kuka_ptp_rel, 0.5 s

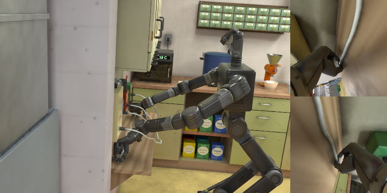R joints 58 30 -77 59 5 -70 38, 622 -391 13, -5 -74 -67, 100 -7 0, 4, tips 15 33 123, 16 59 125, 7 44 65, -10 41 57, -22 41 52. L joints 61 31 -80 55 8 -62 36, 642 400 13, 2 74 -67, -100 2 0, 4, tips 15 -33 124, 16 -60 125, 7 -44 66, -10 -41 58, -21 -41 53. Torso joints 298. Base. Camera 458 2012 794, 4 -97 -25, -100 -6 6

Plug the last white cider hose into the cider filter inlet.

R: PTP_REL {A1 -0.02, A2 0.07, A3 0.00, A4 0.13, A5 -0.01, A6 -0.05, A7 0.03}
R: GRIP(0.0)
R: SET_thumb({thumb_x -0.6, thumb_y 0.1, thumb_z 1.1})
R: SET_middle({middle_x 0.2, middle_y 1.2, middle_z -2.0})
R: SET_ring({ring_x 0.1, ring_y 1.1, ring_z -0.8})
R: SET_little({little_x -0.2, little_y 0.5, little_z -1.1})
L: PTP_REL {A1 -1.02, A2 3.61, A3 0.08, A4 8.01, A5 -0.71, A6 -3.97, A7 0.75}
L: GRIP(0.0)
L: SET_middle({middle_x 0.2, middle_y -1.2, middle_z -2.8})
L: SET_ring({ring_x 0.3, ring_y -1.5, ring_z -2.1})
L: SET_little({little_x -0.6, little_y -1.4, little_z -2.0})
